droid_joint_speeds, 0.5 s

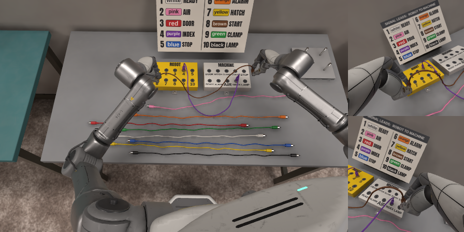R joints 36 46 -41 105 38 -66 59, 690 -211 180, -2 27 -96, 100 -1 -2, 1, tips 16 38 134, 17 61 137, 7 49 68, -11 47 60. L joints 26 33 -26 112 29 -78 47, 650 194 179, -1 -27 -96, -100 2 0, 1, tips 16 -38 134, 18 -61 136, 7 -49 68, -11 -46 60. Torso joints 892. Base. Camera 107 113 1040, 40 1 -92, 2 -100 0

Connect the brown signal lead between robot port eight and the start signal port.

[0.15, -0.30, 0.08, -0.82, 0.61, 0.66, -0.51, 1.00, 0.000, 0.000, 0.000, 0.000, 0.000, 0.000, 0.000, 0.000, 0.000, 0.000, 0.000, 0.000, 0.11, -0.27, 0.11, -0.63, 0.33, 0.58, -0.18, 1.00, 0.000, 0.000, 0.000, 0.000, 0.000, 0.000, 0.000, 0.000, 0.000, 0.000, 0.000, 0.000, -0.001, 0.000, 0.000, 0.000]
